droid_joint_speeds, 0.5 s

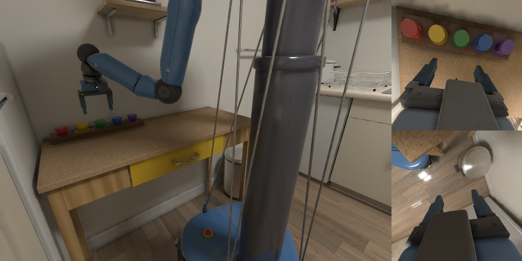R joints 22 -7 117 2 -104 -111, 382 -330 820, 10 0 -99, 99 -1 10, 70. L joints 61 7 113 12 -107 -38, 328 563 893, 28 9 -95, 30 -95 0, 92. Torso joints 672. Base. Camera -542 400 1078, 89 -29 -36, -31 -95 -2

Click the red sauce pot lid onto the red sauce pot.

done
